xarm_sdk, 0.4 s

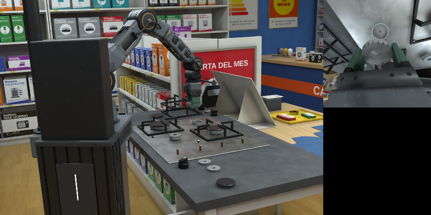R 425 -346 105, 0 1 -100, -94 -35 0, 68. Base. Camera -1248 -454 470, 96 15 -22, 14 -99 -5
arm.set_servo_cartesian([424.8, -346.1, 104.7, -179.9, 0.3, -69.6])
arm.set_gripper_position(614)
base.move(0.0, 0.0, 0.0)

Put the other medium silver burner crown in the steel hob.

arm.set_servo_cartesian([417.3, -361.6, 84.0, -180.3, 0.3, -79.0])
arm.set_gripper_position(512)
